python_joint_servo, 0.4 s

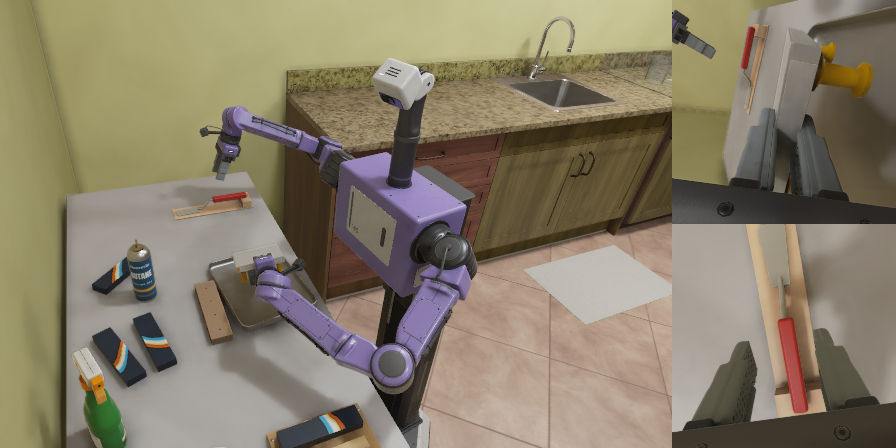R joints 120 125 83 106 -61 -112 -154, 304 -645 147, 33 -5 -94, -15 -99 0, 48. L joints 57 25 108 104 97 53 -150, 377 -149 123, -28 -89 -36, -2 38 -93, 17. Torso joints 820. Base. Camera 832 817 987, -49 -67 -56, -84 54 8
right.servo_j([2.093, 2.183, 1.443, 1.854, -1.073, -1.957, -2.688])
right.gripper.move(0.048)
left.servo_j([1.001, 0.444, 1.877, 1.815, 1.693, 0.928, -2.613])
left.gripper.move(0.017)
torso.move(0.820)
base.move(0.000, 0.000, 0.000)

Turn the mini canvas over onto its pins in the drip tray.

right.servo_j([2.092, 2.184, 1.445, 1.856, -1.071, -1.958, -2.687])
left.servo_j([0.970, 0.423, 1.845, 1.777, 1.671, 0.915, -2.776])
left.gripper.move(0.010)
